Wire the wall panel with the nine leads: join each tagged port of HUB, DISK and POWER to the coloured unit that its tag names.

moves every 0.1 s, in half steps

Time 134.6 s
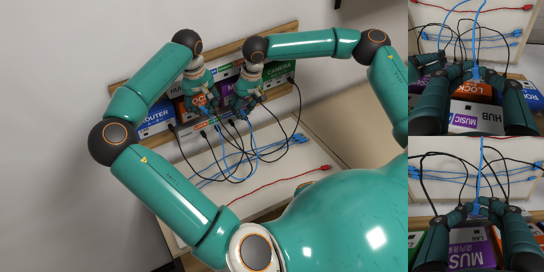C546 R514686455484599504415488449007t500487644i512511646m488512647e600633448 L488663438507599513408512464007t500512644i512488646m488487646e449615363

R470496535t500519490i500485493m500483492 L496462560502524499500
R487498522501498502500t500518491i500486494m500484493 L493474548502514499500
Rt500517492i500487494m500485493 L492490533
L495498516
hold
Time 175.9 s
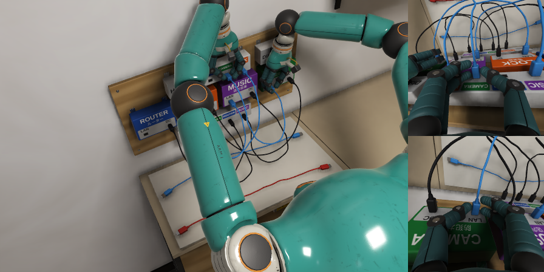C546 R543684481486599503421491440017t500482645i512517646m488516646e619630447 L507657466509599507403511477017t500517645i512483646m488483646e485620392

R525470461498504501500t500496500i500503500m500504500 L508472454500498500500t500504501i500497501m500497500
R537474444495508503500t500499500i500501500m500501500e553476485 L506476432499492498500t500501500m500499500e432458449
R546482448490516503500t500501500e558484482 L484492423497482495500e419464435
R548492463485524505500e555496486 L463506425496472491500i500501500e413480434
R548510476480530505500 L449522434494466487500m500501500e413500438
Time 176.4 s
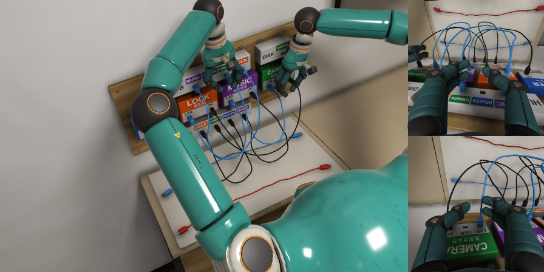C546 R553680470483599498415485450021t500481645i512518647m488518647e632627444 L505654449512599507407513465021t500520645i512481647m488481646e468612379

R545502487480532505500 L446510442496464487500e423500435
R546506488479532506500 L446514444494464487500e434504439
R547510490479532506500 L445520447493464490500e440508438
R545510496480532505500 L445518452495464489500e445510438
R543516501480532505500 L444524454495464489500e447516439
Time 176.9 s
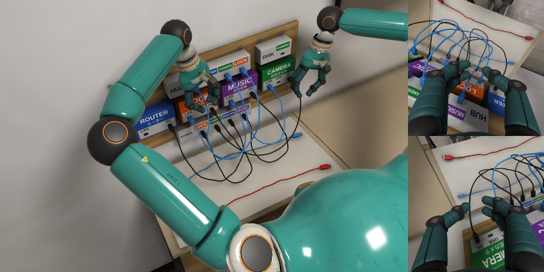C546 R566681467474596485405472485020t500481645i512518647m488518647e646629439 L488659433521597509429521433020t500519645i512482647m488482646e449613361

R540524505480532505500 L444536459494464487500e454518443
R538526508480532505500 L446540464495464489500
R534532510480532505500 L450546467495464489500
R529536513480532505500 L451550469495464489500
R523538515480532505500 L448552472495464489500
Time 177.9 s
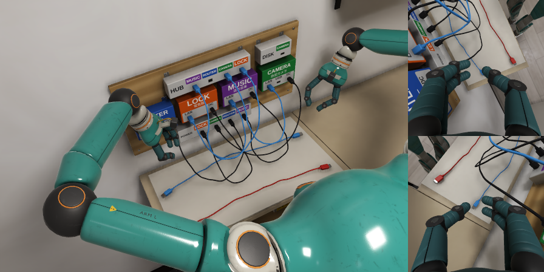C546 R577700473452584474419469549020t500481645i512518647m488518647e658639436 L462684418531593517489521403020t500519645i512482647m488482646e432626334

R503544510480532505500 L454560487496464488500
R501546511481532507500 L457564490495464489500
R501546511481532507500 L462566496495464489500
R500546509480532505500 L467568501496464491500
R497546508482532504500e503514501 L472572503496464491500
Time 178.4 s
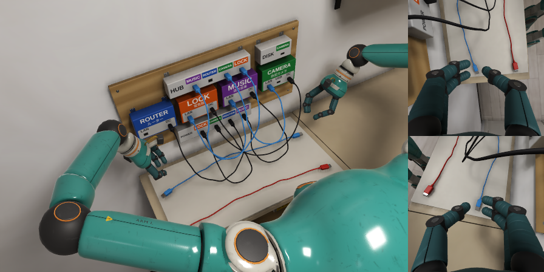C546 R577714476439575476442478578020t500481645i512518647m488518647e659645436 L450703417534591525528516405020t500519645i512482647m488482646e429632329

R495546507482534504500e501512502 L478574504496464488500
R496546506481534507500e505528502 L484574508496464488500
R496548506481532507500e509538500 L489576510495464489500
R490552507483530506500e507544501 L493576513496466491500
R481554507485526505500e502548504 L496576513496470493500
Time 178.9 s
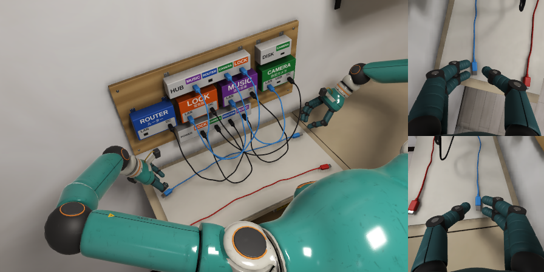C546 R575727479429568483469491595020t500481645i512518647m488518647e660652437 L447724419533589532558508419020t500519645i512482647m488482646e427638332

R479540502490516503500e495538507 L496558511497480495500
R480522501e494522505 L497534508501490497500
R487510500500502500500 L499516503
hold
L500498500500500500500
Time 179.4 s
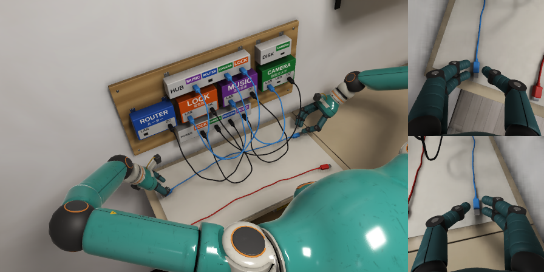C546 R571731479427567485474494596020t500481645i512518647m488518647e659658438 L446731421533588534564506423020t500519645i512482647m488482646e427642335

hold
R496502497 L503502501
R472506489504496500500e492516506 L513508507
R450512480507492501500 L525514514
R453510481505494502500 L534520519e507496532
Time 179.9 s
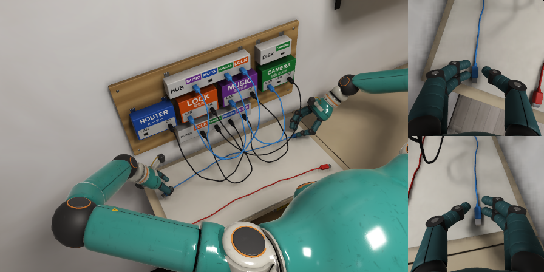C546 R564733476428567484470491595020t500481645i512518647m488518647e657661439 L450733423533588534564506423020t500519645i512482647m488482646e427642337

R469506487 L535522521e508502538
R482506491 L527522518
R487510497 L514526511
R488516499 L506522504
R487520497 L503516501
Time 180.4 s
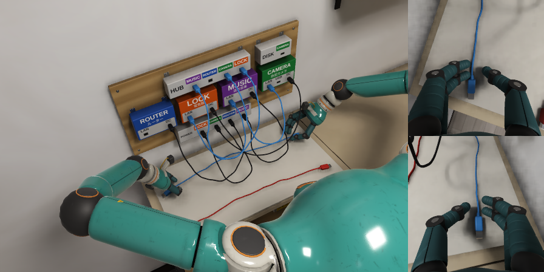C546 R559736474427567484470490595020t500481645i512518647m488518647e655663441 L455739426533588534564506423020t500519645i512482647m488482646e429644344

R491518496 L504508496
R496512496 L509502487
R502506490 L513500471
R506502481 L516500461
R514500466 L521502452
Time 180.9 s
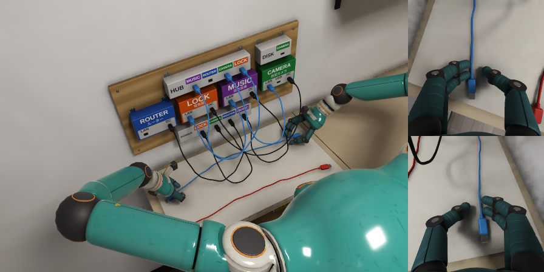C546 R559738471427567484470490595021t500481645i512518647m488519647e655664441 L458739419533588534564506423020t500519645i512482647m488482647e428643341

R522500454497500499500 L525500447e498478470
R526500445m500498500 L528500444
R529500441 L526502445
R528500439497500499500 L526502445e494500456
R528500439 L524500445e494508452
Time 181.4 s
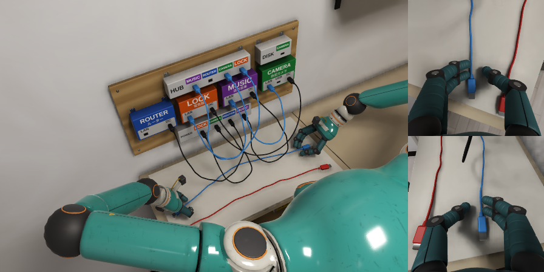C546 R567738456428567484471492595021t500481645i512518647m488519647e664659434 L465739404532588535564507423021t500519645i512482647m488481647e427639331

R527500437497500499500m500498499 L518498455e497508459
R526498440496500500500m500497499 L513494469498500501500e499502471
R519494457 L508486485494500505500
R511488477499500498500 L501476497489498510500
R504484491502500490500m500501500 L496480502482498518500
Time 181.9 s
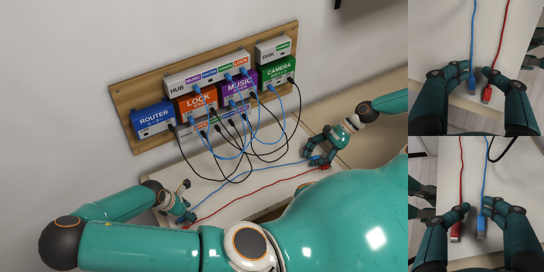C546 R572736444429568483471494595020t500481645i512518647m488517646e670655429 L467736398527592530564506424020t500519645i512482647m488482647e427638325

R502480499505500482500m500501500 L496488500477498525500
R500484504507500474500e481466512 L494492501474498529500
R501492506510502466500e474464520 L492492502474498529500
R501494506511502463500 L489492501474498529500
R500498504510502462500 L490494498474498529500
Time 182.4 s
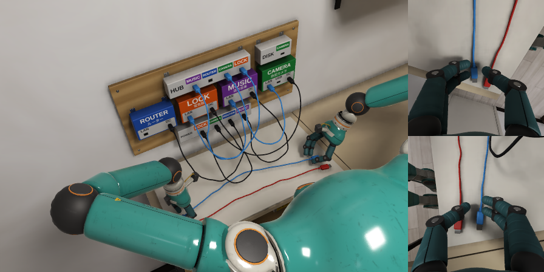C546 R573734445450586489470494595020t500481645i512518647m488518647e665647432 L464734398501600507564505423020t500519645i512482647m488482647e430634339

R500490509513502462500 L492486502480498523500e522478558
R501496506511504463500 L493494499482498518500
R500494509511504463500 L496498500490500512500
R501496506510502462500
R500492509513502462500
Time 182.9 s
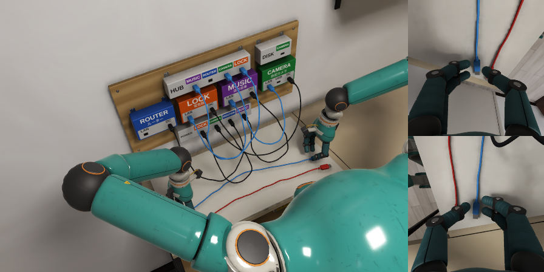C546 R574733447483598499470495595020t500481645i512518647m488518647e653644440 L463733398489599497564505423020t500519645i512482647m488482647e434630349

R500494509511502463500
R502496508510502466500
R503498505509502469500
R501498502506502481500
R498498501503500492500
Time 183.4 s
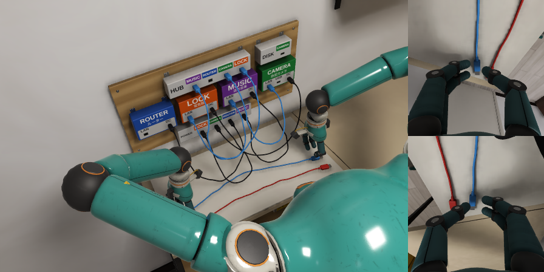C546 R574732449508599507470495595020t500481645i512518647m488518647e639642446 L463733398489599497564505423020t500519645i512482647m488482647e434630349

hold
hold
R501506497500506500500t500499500m500501500 L499508498500494500500i500499500m500499500
R502514495500512500500 L498516496500490500500
R503520492498514501500 L496522496499490498500
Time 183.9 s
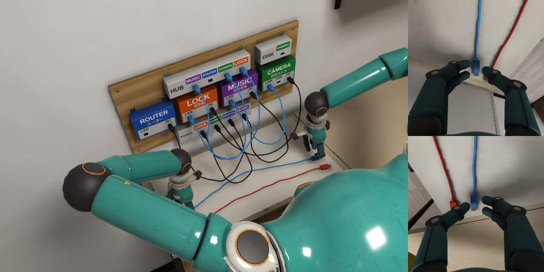C546 R575734448509599507475496597021t500480646i512518647m488519647e638643447 L462735397490599497568505426021t500519645i512481647m488481647e434631350

R504522494498514501500 L496524496500490500500
R503522496500510500500 L496522497
R502520499 L499518498500498500500
R501516502 L498512501
R501510502 L498508501
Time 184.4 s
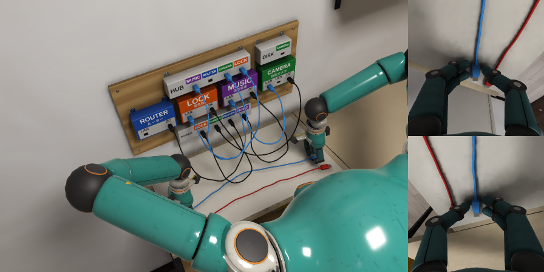C546 R575739448509599506481496598021t500480646i512518647m488519647e637646448 L462739397490599496570504429021t500519645i512481647m488481647e433634351

L500506500
R500502500
L500500500
hold
hold
R500502500500502500500t500503500i500497500m500497500 L500502500t500497500i500504500m500503500
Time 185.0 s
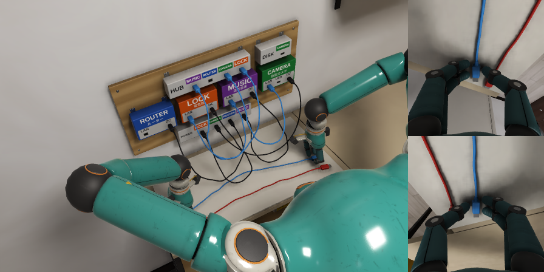C546 R575739448509599506481496598021t500480646i512518647m488519647e637647448 L462740397490599496570504429021t500519645i512481647m488481647e433635351

R500504500500504500500t500505500i500495500m500495500 L500504500t500495500i500506500m500505500
R501506502500504500500t500505500i500495500 L500506500m500505500
R499506503500504500500t500505500i500495500m500495500 L498506501t500495500i500506500m500505500
Rt500505500i500495500m500495500 L496508502500498500500t500495500i500506500m500505500
Rt500503500i500495500m500495500 Lt500497500i500506500m500505500
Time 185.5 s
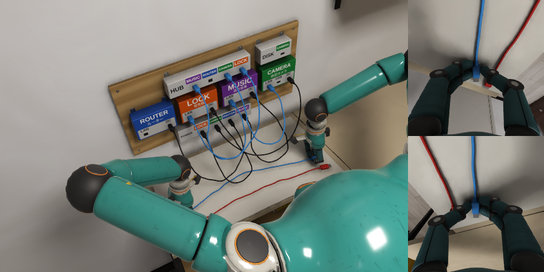C546 R575739448509599505484496599012t500484646i512513647m488514647e637647448 L462740397490599496571504429013t500516646i512486647m488486647e433635352

Rt500505498i500496499m500497499 L498508501t500499499i500502499m500501499
R499506503t500515493i500489495m500490495 L498506501500502500500t500489495i500509496m500507497
R500498500502496499500t500525487i500482491m500483491 L502498499498506501500t500479490i500516492m500514493
R501484493500488500500t500526486i500480490m500482491e503484496 L504486494498512501500t500473486i500521490m500520491
R508468471501478502500t500522488i500483492m500483492e515474490 L514472475501520502500t500477489i500519492m500518492
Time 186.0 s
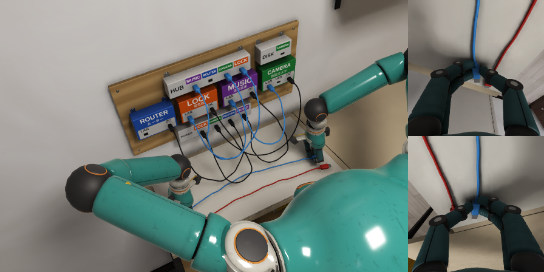C546 R575739448509599506482496598007t500487645i512511646m488512646e637646448 L462740397490599496569504427008t500514645i512488646m488488646e433634351

R514458453501472502500t500517492i500487494m500487494e520472486 L522462455503528501500t500484492i500514494m500514494
R505448451500468500500 L520460459502534499500
R488438463500464500500 L508458476500536500500
R474434475500462500500 L501460493500538500500
R465430484501462502500 L496458504500538500500e501478470
